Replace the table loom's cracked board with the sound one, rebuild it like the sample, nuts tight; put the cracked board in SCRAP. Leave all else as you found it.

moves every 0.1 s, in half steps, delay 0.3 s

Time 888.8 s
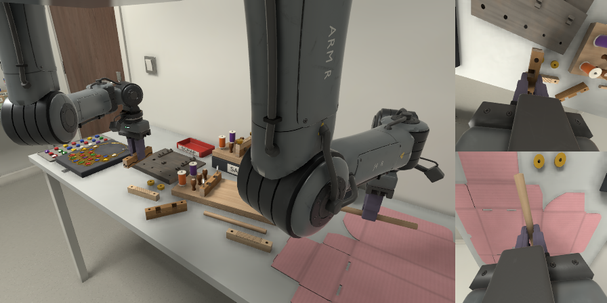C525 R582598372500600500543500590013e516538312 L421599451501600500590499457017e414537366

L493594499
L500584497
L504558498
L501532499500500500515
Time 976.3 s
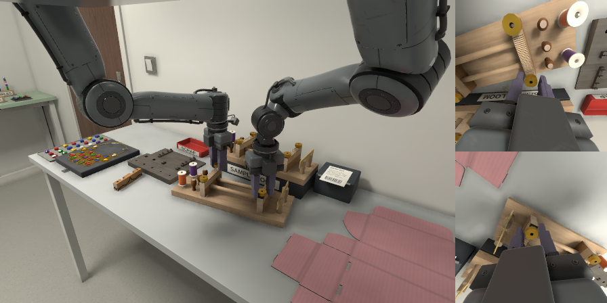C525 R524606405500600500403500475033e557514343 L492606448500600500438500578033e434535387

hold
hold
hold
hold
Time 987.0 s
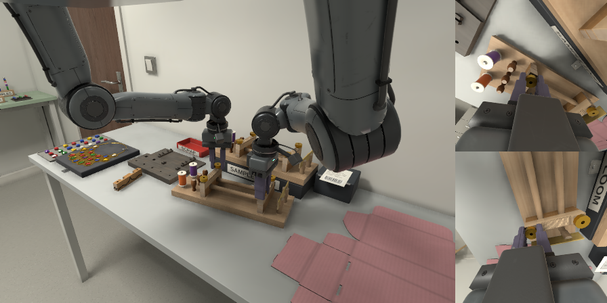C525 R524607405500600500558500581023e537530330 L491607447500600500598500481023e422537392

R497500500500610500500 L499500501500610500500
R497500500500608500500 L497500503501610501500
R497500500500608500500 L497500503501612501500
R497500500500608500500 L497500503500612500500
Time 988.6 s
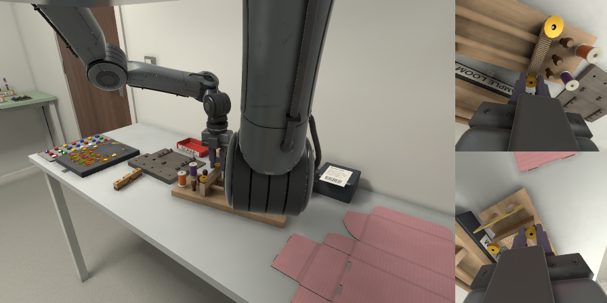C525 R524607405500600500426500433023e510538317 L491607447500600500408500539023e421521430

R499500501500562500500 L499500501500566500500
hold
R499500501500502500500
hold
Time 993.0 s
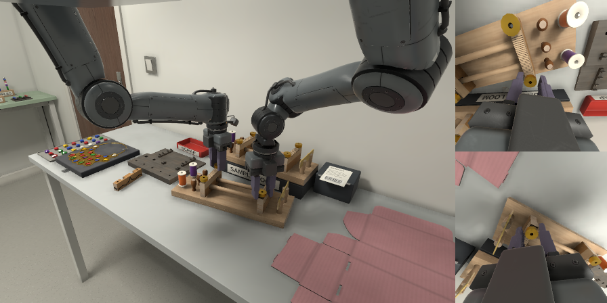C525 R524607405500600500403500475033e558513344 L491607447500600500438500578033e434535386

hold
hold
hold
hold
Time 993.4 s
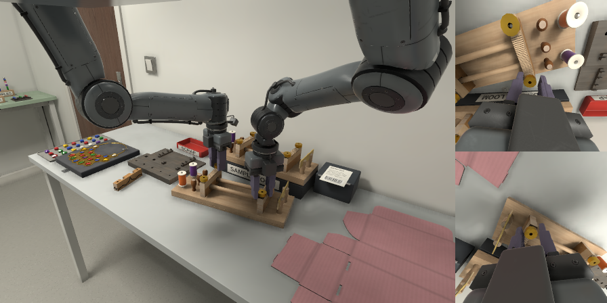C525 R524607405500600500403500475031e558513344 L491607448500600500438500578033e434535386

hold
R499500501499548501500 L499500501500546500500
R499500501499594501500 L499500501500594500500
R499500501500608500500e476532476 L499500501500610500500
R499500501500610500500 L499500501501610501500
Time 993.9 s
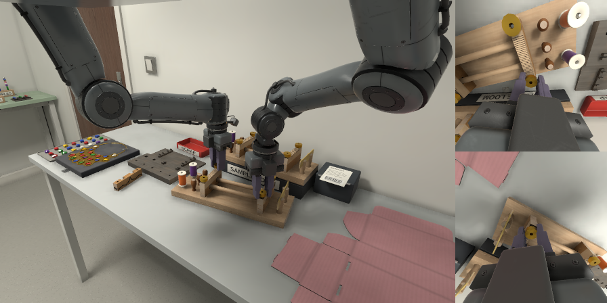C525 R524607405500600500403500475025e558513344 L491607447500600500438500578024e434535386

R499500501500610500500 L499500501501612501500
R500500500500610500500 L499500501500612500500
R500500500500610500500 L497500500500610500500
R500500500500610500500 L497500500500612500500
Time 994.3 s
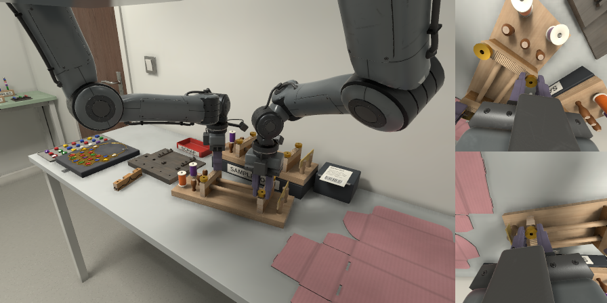C525 R524607405500600500413500549025e553519340 L491607447500600500508500600024e428537387

R500500500500610500500e462528476 L497500500501612501500
R500500500500610500500 L497500500501612501500
R499500501500610500500 L497500500500612500500
R499500501500610500500 L496500502500610500500
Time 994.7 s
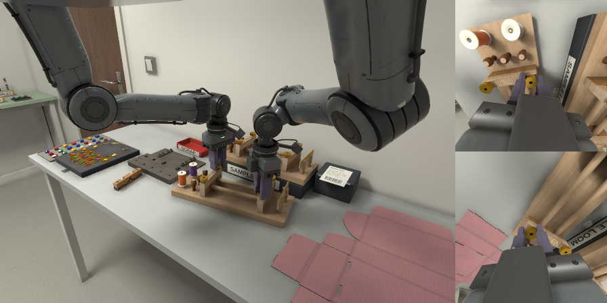C525 R524607405500600500478500598025e547524335 L491607447500600500580500560024e424537389

R499500501500610500500 L496500502500610500500e494496527
R499500501500610500500 L496500502500612500500
R499500501500608500500 L497500503500612500500
R499500499500608500500 L497500503500612500500
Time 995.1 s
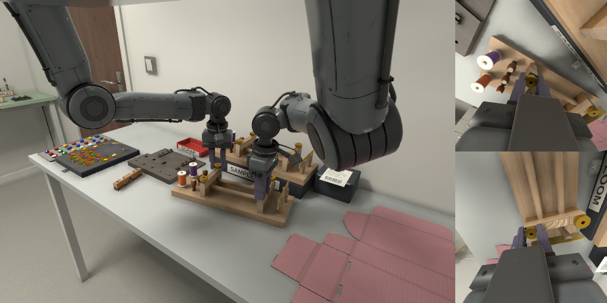C525 R524607405500600500558500581025e538530331 L491607447500600500598500481024e422537392

R499500499500608500500 L497500503500612500500
R497500500500610500500 L497500503500610500500
R497500500500610500500 L497500503500610500500
R497500500500608500500 L497500503501612501500
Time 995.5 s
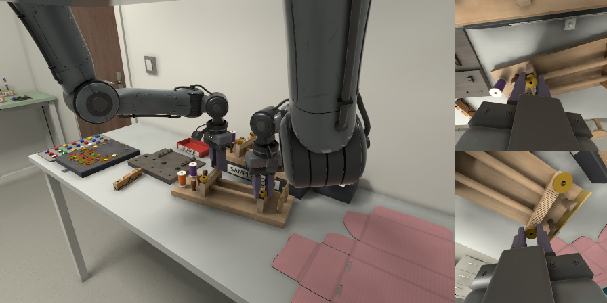C525 R524607405500600500599500511025e526534325 L491607447500600500551500414024e422536399

R497500500500608500500 L497500503501612501500
R497500500500610500500 L497500503500612500500
R497500500500610500500 L497500503500612500500
R497500500500608500500 L497500503500612500500
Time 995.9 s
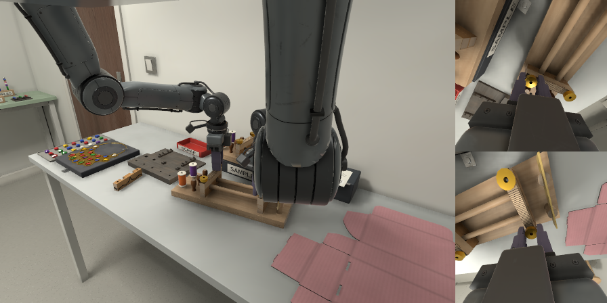C525 R524607405500600500575500434025e518537320 L491607447500600500471500404024e422533409

R499500501500608500500 L497500503501612501500
R499500501500606500500 L497500503503608500500
R499500501500598500500 L497500503500598500500
R497500500500588500500 L499500501500590500500
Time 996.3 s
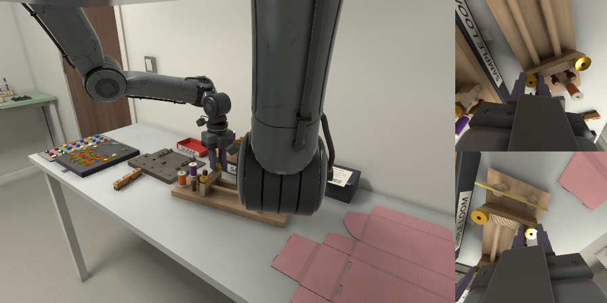C525 R524607405500600500501500400025e513538317 L491607447500600499409500458024e421527421

R499500501500582500500 L497500500500584500500e501484523
R499500501500580500500 L496500499500582500500
R499502501499580499500 L496500499499584501500
R499502501499576499500 L496500499500580503500
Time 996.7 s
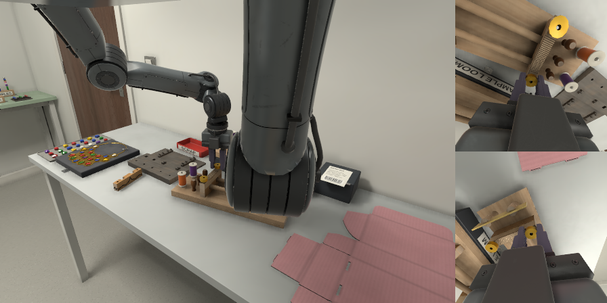C525 R524607405499600500432500426024e510538317 L492607448500600500405500530023e420522430

R500500500500548500500 L496500502501552501500
R499500499500518500500 L496500502500522500500
hold
hold
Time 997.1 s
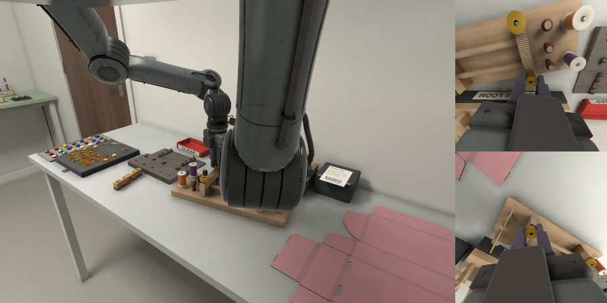C525 R524607405500600500403500476025e508537319 L492607447500600500437500578025e421518434

hold
R499500499500502500510 L496500502500502500510
hold
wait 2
R499500501500500500500
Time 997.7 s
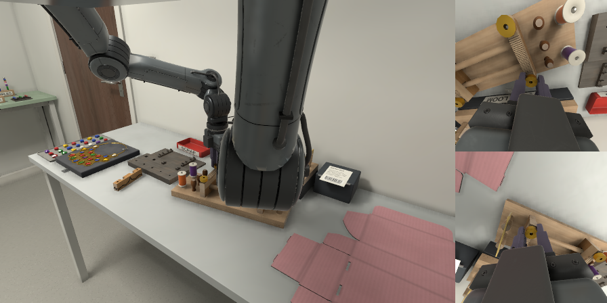C525 R524607405500600500401500483025e508537319 L492607447500600500444500583024e421517435

hold
R501496501 L501492499
R500488500 L501476499
R501476499501498499500 L482466502500498500497
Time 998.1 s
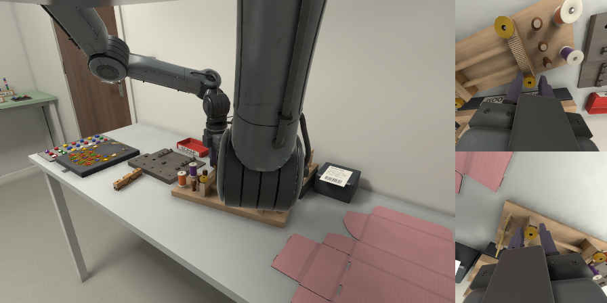C525 R524607405500600500401500484035e508537319 L491607448500600500444500583034e420517435

R506460500 L446468505500490500500
R515450498504492496500 L415480507501484501500e422480524
R529444494511482491500 L400492506499482501500e409470528
R543444491514476488500 L397498506497480500500e404474513
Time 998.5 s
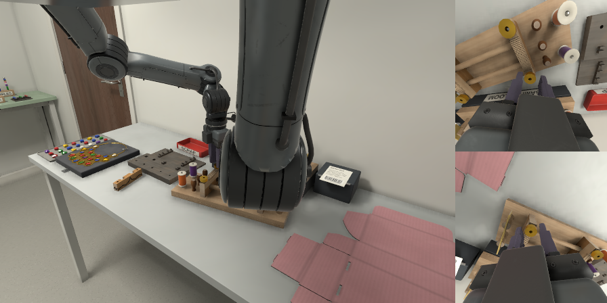C525 R524604405500600501401500483035e509538318 L490602448501600500444500583034e418517436

R548444489515474487500 L397502504499480501500
R548444492513474485500 L397502506500480500500
R548444492513476485500 L397500509500480500500
R545444492513476485500 L394500509500480500500
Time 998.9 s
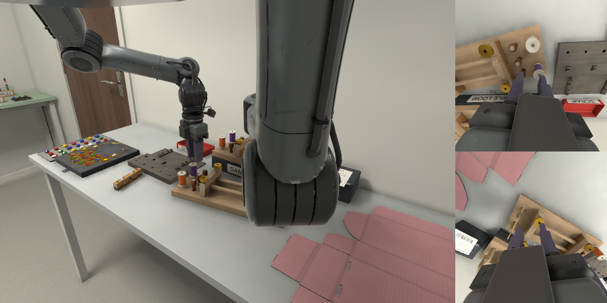C525 R530592404506600508404508472035e516538311 L469600449500600500433500575031e399512440

R546444491513476482500 L397500506500480500500
R546444491512476481500 L397500506500480500500
R548444492510476480500 L398500508500480500500e423452478
R548444492510476480500 L396502508500480500500e428450478
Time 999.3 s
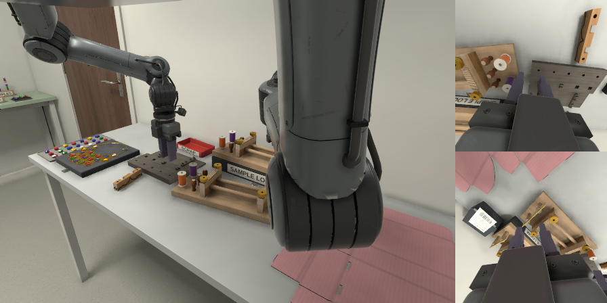C525 R541579402515597520413522456035e521538303 L446600451500600500423500563031e378505438

R546444491510478480500e499498469 L397506506500480500500
R543446491509480481500e493498475 L414526506500484500500
R539452492508480483500 L446560505500490500500
R532462494506486487500 L475572501500494500500
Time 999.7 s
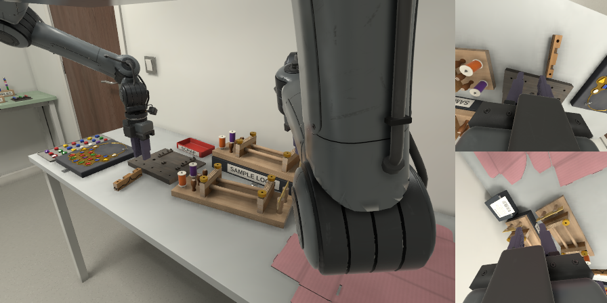C525 R551567400524592532427539444035e526536296 L423600453500600500414500551031e361495434

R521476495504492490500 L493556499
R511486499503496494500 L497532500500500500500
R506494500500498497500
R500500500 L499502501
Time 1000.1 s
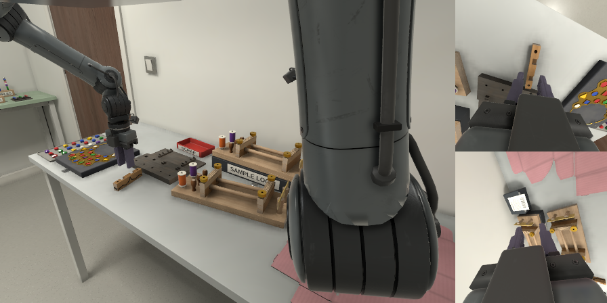C525 R559556398530586541441551437035e523536291 L410611454500600500410500543031e357493431

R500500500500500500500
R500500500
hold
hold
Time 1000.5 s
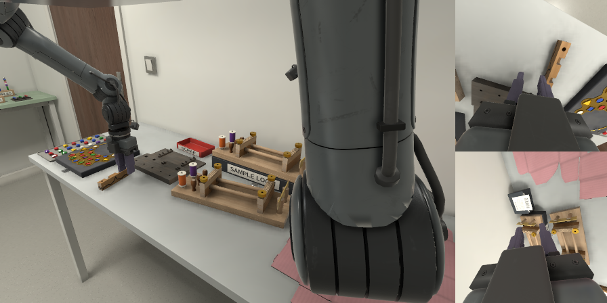C525 R561554398532585542444553436035e524536291 L410615454500600500410500543031e358496431

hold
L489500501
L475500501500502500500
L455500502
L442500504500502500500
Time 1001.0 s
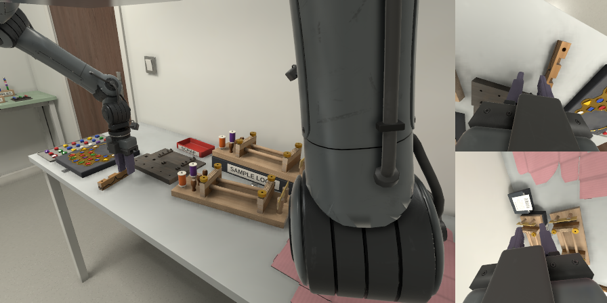C525 R561554398532585542444553436035e524536291 L410615454500600500410500543031e358496431

L451500504
L469498501500502500500
L486500501
hold
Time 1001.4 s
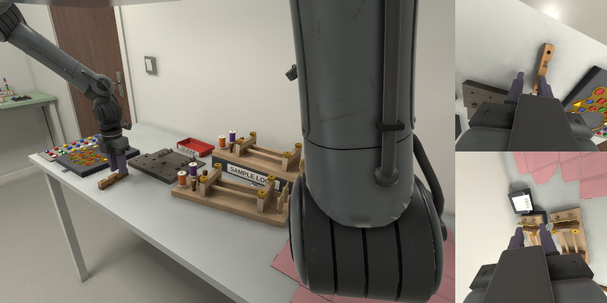C525 R561554398532585542444553436035e523536291 L401615455500600500410500544031e354491430

L500500500
hold
hold
hold
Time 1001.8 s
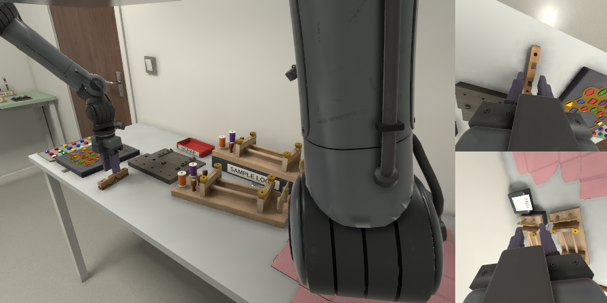C525 R561555398532585542444553436035e523536291 L397615455500600500410500545031e353489430

hold
L500510500
L500522500
L501530499
L500532500
L500528500
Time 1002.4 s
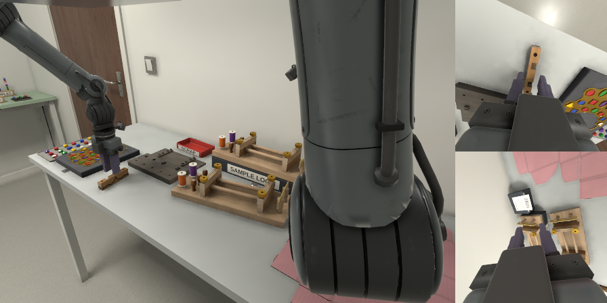C525 R561554398532585542444553436035e524536291 L396616455500600500411500545031e353490430

L500522500
L500514500
hold
hold
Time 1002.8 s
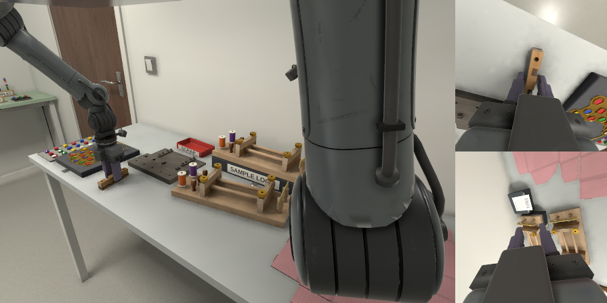C525 R561554398532585542444553436035e524536291 L397623455500600500410500545031e356495429

L500498500500500500468
hold
hold
hold
hold
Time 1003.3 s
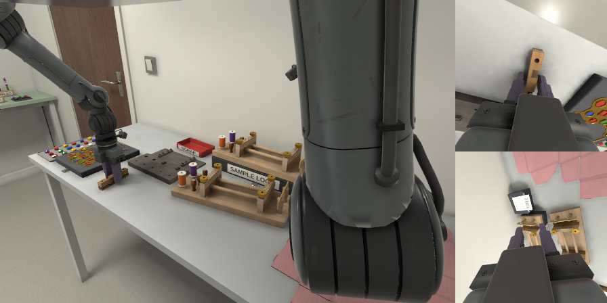C525 R561554398532585542444553436035e524536291 L397624455500600500410500545031e356496429

hold
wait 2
L500484500
L500462503
L508436512500494500500
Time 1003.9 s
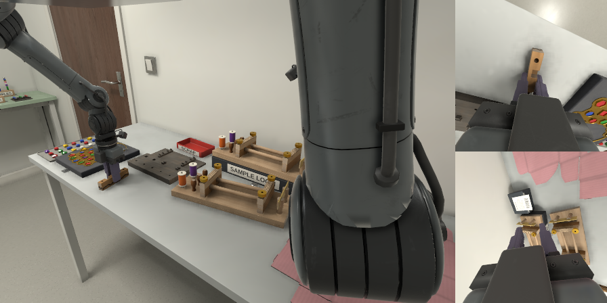C525 R561554398532585542444553436035e524536291 L397624455500600500410500545017e356496429

L521420524500488500500
L539422543500478500500
L555434558499468499500
L564444566499464499500
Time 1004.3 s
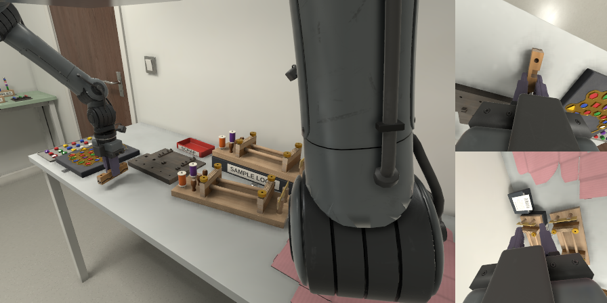C525 R561555398532585542444553436035e523536291 L397616456500600500410500543017e354491430

L564450569500462500500
L564454572500460500500
L566460573500460500500
L570464575500460500500
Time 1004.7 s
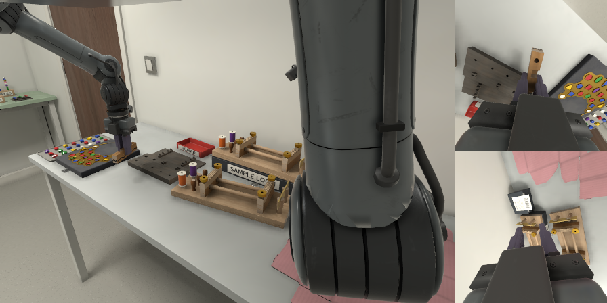C525 R561555398532585542444553436035e524536291 L408600468501600500403501522017e357489435

L570466575500460503500
L569468573499460501500
L570468575500460500500e586490548
L569468576501460501500e590476549
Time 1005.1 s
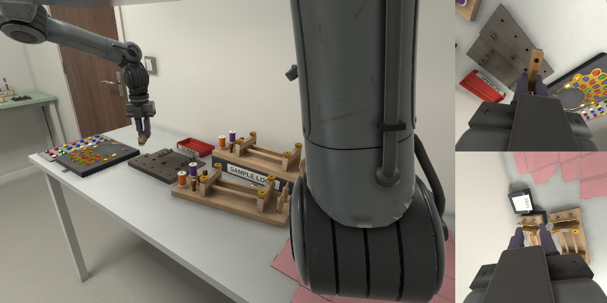C525 R561554398532585542444553436035e524536291 L423591484501600500400501492017e370495441

L567464577501460501500e597478542
L570468575500460500500
L566470573500460500500
L552474558501468501500
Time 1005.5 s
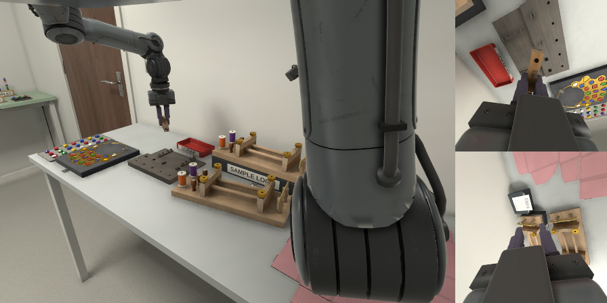C525 R561554398532585542444553436035e524536291 L439584500500600500408500461017e390495451

L536482541501478501500
L527488533501482501500
L529486537501482499500e587460503
L529484540503482500500e586452500
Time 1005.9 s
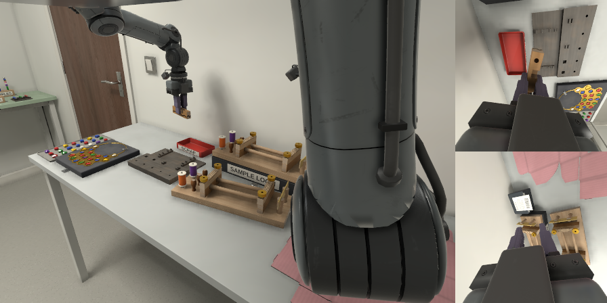C525 R561554398532585542444553436035e524536291 L453577515500600500422500437017e414489457

L525490526501486501500e548466501
L516496512499490501500e508492500
hold
hold
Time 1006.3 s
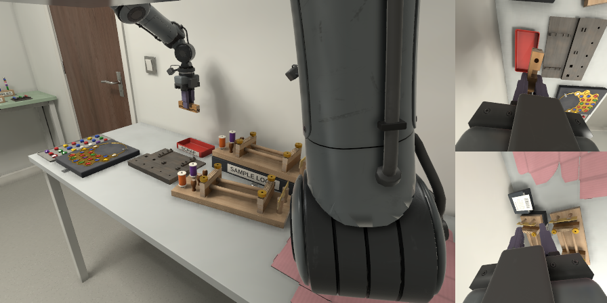C525 R561554398532585542444553436035e524536291 L460574523501600501432501427017e432479458

hold
hold
hold
R500504500 L500504500
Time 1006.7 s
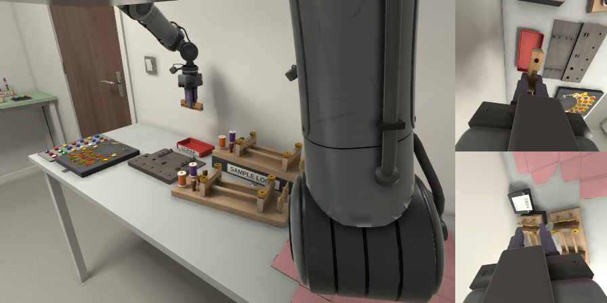C525 R561555398532585542444553436035e524536291 L462573524500600500435500424017e434478458

R500514500e500514500 L500514500e500514500
R500526500e501530501 L500526500e500528500
R500538500e500540500 L500538500e500538500
R500546500e500540497 L500546500e500542500
R500550500e500540497 L500550500e501544499
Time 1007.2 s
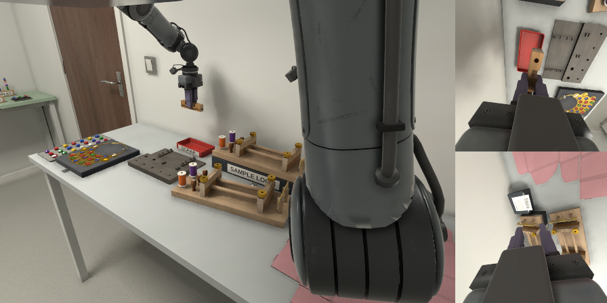C525 R561556398532585542444553436035e524537290 L462575524500600500435500424017e434480458

R500546500e499540499 L500544500e500542500
R500540500e500540500 L501538501e500540500
R500538500e500540500 L500538503e500540500
R500540500e500540500 L500540500e500540500
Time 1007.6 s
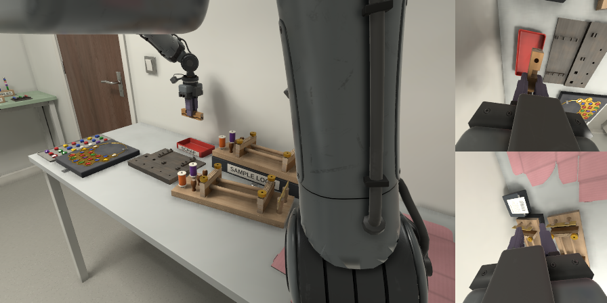C525 R561566398532585542444553436035e524546290 L462585524500600500435500424017e434489457

R500540500e500540500 L500540500e500540500
R500540500e500540500 L501538501e500540500
R500540500e500540500 L500540500e500540500
R500540500e500540500 L500540500e500540500
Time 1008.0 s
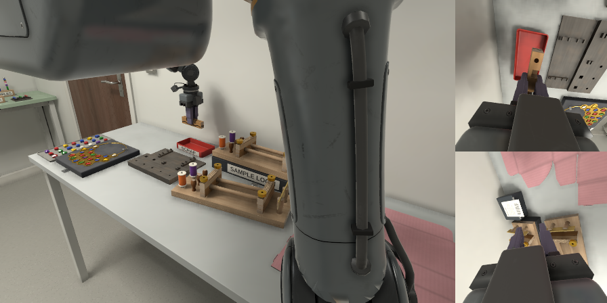C525 R561575398532585542444553436035e524554290 L462594524500600500435500424017e434498457

R500538500e500540500 L500538500e500538500
R500538500e500540500 L501538501e500538500
R500534500e500540503 L500534500e500536500
R500524500e502540504 L500524500e500532503
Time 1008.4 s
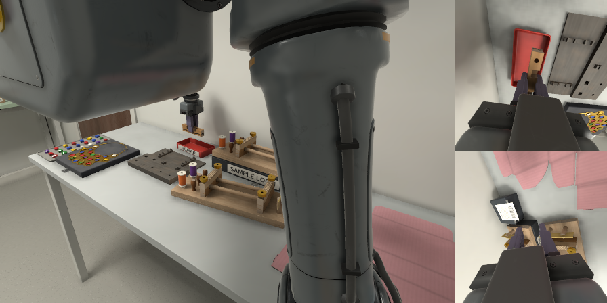C525 R561584398532585542444553436035e523563290 L462603524500600500435500424017e433507457

R499510501 L499510501
hold
hold
hold
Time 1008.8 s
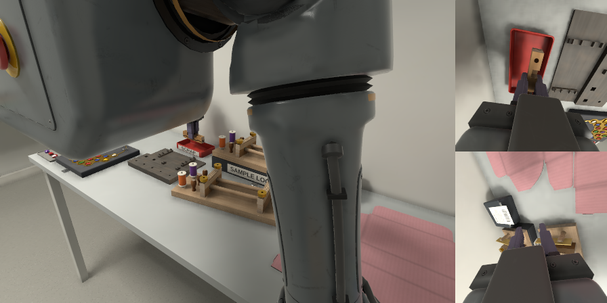C525 R561591398532585542444553436035e523572291 L462610524500600500435500424017e434515458

hold
L501516501
L502534504500498500500e491530492
L500550503e487544488
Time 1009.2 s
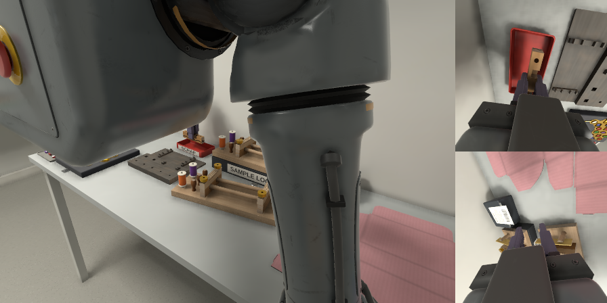C525 R561591398532585542444553436035e524573291 L462610524500600500435500424017e433515458

L499556501e491548483
L500542500e495538485
L500524503e498524490
L500510503
